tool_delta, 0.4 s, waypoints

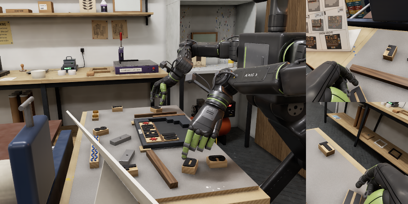R 11 323 1216, -28 94 -19, -57 0 82, 34, tips 15 13 124, 15 80 126, 6 43 74, -10 41 66, -22 39 60. L 95 320 675, -30 94 12, 42 1 91, 34, tips 15 -13 125, 15 -81 126, 6 -43 74, -10 -40 66, -21 -40 60. Base. Camera 386, 0 26 97, 100 2 0

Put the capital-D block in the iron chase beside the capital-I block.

R500500500500500500499t500500500i500500500m500500499l500500500 L490488502501501491499t500500500i500500500m500500500l500500500 B500500500
